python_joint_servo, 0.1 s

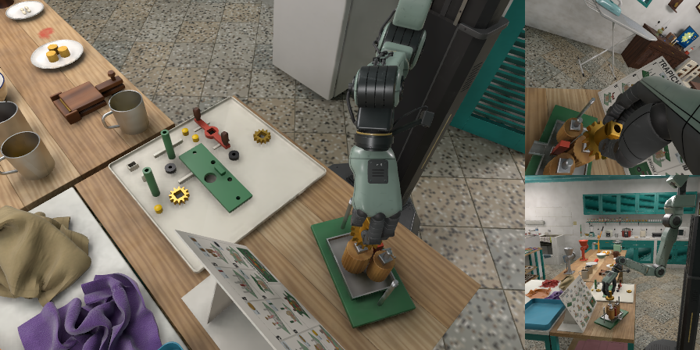R joints -29 8 107 15 -80 -21, 504 318 206, 0 2 -100, 60 80 2, 22, tips 20 36 148, 31 77 150, 8 77 150, -14 52 67. Torso joints 826. Base. Camera 885 490 823, -36 -50 -79, -81 58 0
arm.servo_j([-0.510, 0.135, 1.876, 0.260, -1.399, -0.373])
arm.gripper.move(0.022)
arm.move_thumb(0.020, 0.036, 0.148)
arm.move_index(0.031, 0.077, 0.150)
arm.move_middle(0.008, 0.077, 0.150)
arm.move_ring(-0.014, 0.052, 0.067)
torso.move(0.826)
base.move(0.000, 0.000, 0.000)

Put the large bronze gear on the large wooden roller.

arm.servo_j([-0.508, 0.115, 1.827, 0.265, -1.331, -0.394])
arm.gripper.move(0.007)
arm.move_thumb(0.024, 0.066, 0.137)
arm.move_index(0.028, 0.061, 0.145)
arm.move_middle(0.008, 0.062, 0.143)
